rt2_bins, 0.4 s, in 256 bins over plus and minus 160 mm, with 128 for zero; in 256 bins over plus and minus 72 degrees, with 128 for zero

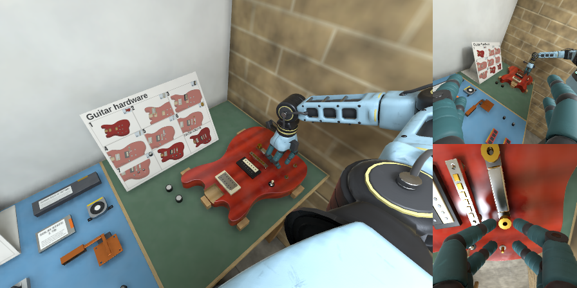R 315 -492 79, -12 2 -99, -16 -99 0, 22, tips 18 -19 131, 19 19 131, -19 19 131, -19 -19 131. L 352 362 359, 36 -92 -14, -85 -38 37, 112, tips 19 66 131, 19 -66 131, -19 -66 131, -19 66 131. Base. Head -38 49. Camera 113 -48 663, 52 -40 -75, -61 -79 0

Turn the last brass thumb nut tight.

0 134 118 128 128 128 217 206 128 128 128 128 128 128 128 128 128 128 128 128 128 128 128 128 128 128 0 128 128 128 128 128 128 128 128 128 128 128 128 128 128 128 128 128
